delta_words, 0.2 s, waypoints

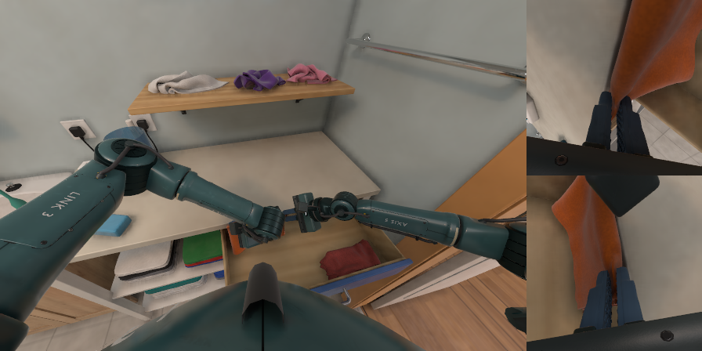R 63 505 340, -72 64 27, -21 -57 79, 7. L -96 504 302, -53 74 41, 21 58 -79, 8. Base. Head 0 43. Camera 1405, 0 68 73, 100 0 0

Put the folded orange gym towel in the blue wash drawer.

R left 2 down 12 away 7 tipaway 1 cw 1 close 2 L left 2 down 13 away 7 tipaway 0 close 3 B500500500
